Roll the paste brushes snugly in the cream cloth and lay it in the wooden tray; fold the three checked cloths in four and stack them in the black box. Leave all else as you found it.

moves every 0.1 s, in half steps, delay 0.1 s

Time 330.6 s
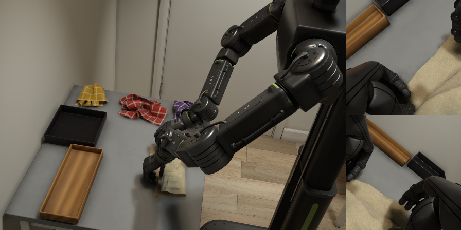C538 R521763540487598488401487504037t513515605i518565606m503565605r489566602l477567591e579687604 L516771511528596508595473488010t513472604i518449605m503450604r489448602l477446592e543677447

R465496511501490490500t500499500 L512502499502500516500t500503500m500493501l500497500e513510491
R475498510501492492500 L512502499503500514500t500504500i500497500m500492501r500497500
R481500506500494496500l500499500 L510500499t500505500i500497500m500492501r500497500l500497500
R487500507500496498500 L508500499501500508500m500492502r500497500
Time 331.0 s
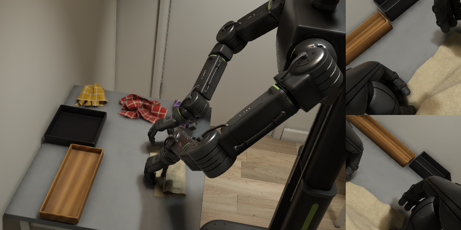C538 R516763542493599488400493499038t512514605i518564605m503564605r489565602l477567591e575684605 L517771511520598509597481487017t512476604i518445605m503446604r489445602l477443592e545678445

R489502505500496498500t500501500i500499500 L508502499501500506500t500505501i500497501m500491502r500497500l500497500
R491504505 L508502499501500506500t500503500
R494506503500496498500r500499500 L508502499501500506500i500497500m500491502r500497500l499497500
R496504502m500499500 L508502499499500506500
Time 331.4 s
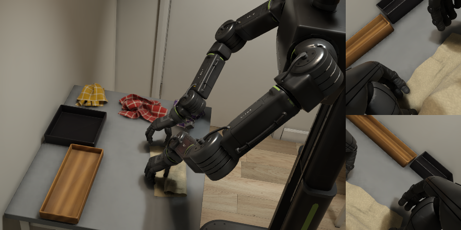C538 R514764543494599488400494497037t512515605i518564605m503564605r489565602l477566591e573683605 L518771511516598510598485487026t512480604i518442606m504441604r489442602l477440592e546679444

R496504502 L508502499499500506500t500502500i500497500m500491502r500497500l500497500
R498502502500498500500 L508502499t500503500
Lt500505500i500497500m500491501r500497500l500497500
L508504499500500502500m500492502l500497500
